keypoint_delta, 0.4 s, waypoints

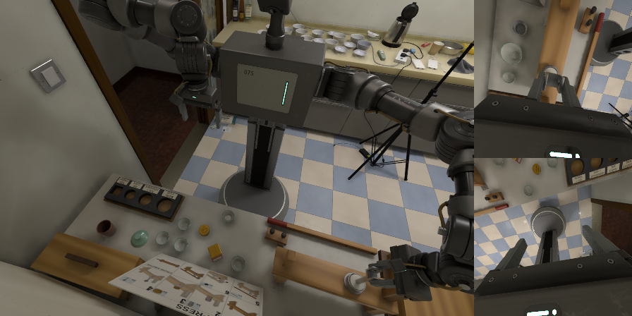R -112 472 541, 0 100 0, -95 0 31, 110. L 388 657 121, -33 94 10, 28 0 96, 32. Base. Camera 924, 1 78 63, 100 -1 0

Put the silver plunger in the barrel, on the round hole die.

R499500500 L499534501492501467510500529 B500500500
